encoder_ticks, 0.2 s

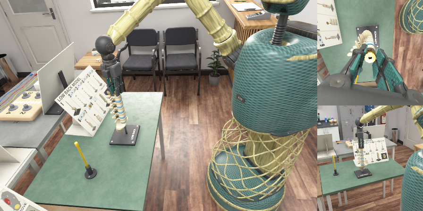R joints 148 15 16 91 157 63 158, 790 -226 320, 0 1 -100, -63 77 1, 25. Torso joints 522. Base. Camera 885 669 860, -26 -76 -60, -92 38 -8
3735,2219,2229,3082,3832,2765,3846,25,522,0,0,2048

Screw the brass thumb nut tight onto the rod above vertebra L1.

3734,2225,2236,3081,3824,2768,3824,35,522,0,0,2048
